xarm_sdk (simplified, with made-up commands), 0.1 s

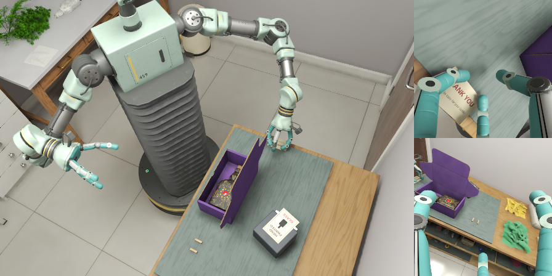R 431 -329 415, 71 60 -37, 59 -79 -15, 142, tips 0 -82 147, 71 41 147, -71 41 147. L 499 317 47, 30 -48 -82, 43 -70 57, 46, tips 0 31 147, 27 -16 146, -26 -15 147. Base. Camera 1070 -227 1314, -51 21 -83, 52 85 -10
right.set_servo_cartesian([430.7, -328.7, 415.3, -158.0, -66.7, 16.2])
right.set_gripper_position(850)
right.move_thumb(0.0, -81.8, 146.7)
right.move_index(70.7, 40.8, 146.7)
right.move_middle(-70.7, 40.8, 146.7)
left.set_servo_cartesian([499.3, 316.5, 47.2, 145.1, -0.1, 32.0])
left.set_gripper_position(272)
left.move_thumb(0.0, 30.9, 146.9)
left.move_index(26.6, -15.8, 146.5)
left.move_middle(-26.2, -15.5, 146.6)
base.move(0.0, 0.0, 0.0)

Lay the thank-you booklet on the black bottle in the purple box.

right.set_servo_cartesian([430.6, -328.8, 415.3, -157.8, -66.6, 16.1])
left.set_servo_cartesian([495.2, 323.2, 48.6, 145.2, 0.0, 31.6])
left.set_gripper_position(323)
left.move_thumb(0.0, 37.7, 146.9)
left.move_index(32.4, -18.9, 146.5)
left.move_middle(-32.4, -18.6, 146.6)
base.move(-0.1, 0.0, 0.0)
